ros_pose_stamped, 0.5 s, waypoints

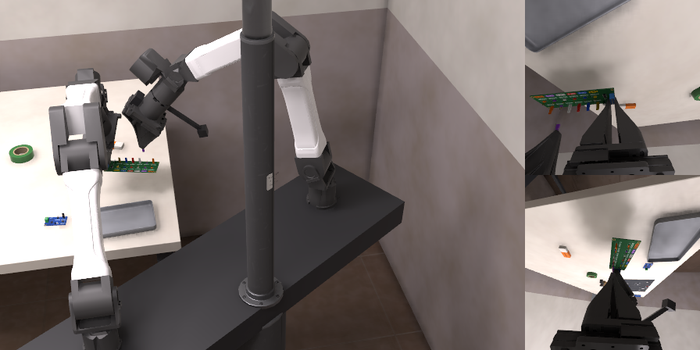R 454 -90 926, 49 42 -76, -66 75 -1, 0. L 513 -17 884, 32 -37 -87, 75 66 -1, 6. Camera -722 644 1843, 58 -56 -60, -70 -72 -1
right_pose: {position: {x: 0.4545, y: -0.0903, z: 0.9255}, orientation: {x: -0.332, y: 0.878, z: 0.117, w: 0.323}}
right_gripper: {position: 0.0000}
left_pose: {position: {x: 0.5134, y: -0.0167, z: 0.8840}, orientation: {x: 0.397, y: 0.882, z: -0.106, w: 0.229}}
left_gripper: {position: 0.0063}

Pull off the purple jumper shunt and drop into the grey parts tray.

right_pose: {position: {x: 0.4334, y: -0.0733, z: 0.9201}, orientation: {x: -0.331, y: 0.878, z: 0.119, w: 0.324}}
left_pose: {position: {x: 0.5185, y: -0.0171, z: 0.8674}, orientation: {x: 0.404, y: 0.880, z: -0.101, w: 0.228}}
left_gripper: {position: 0.0000}
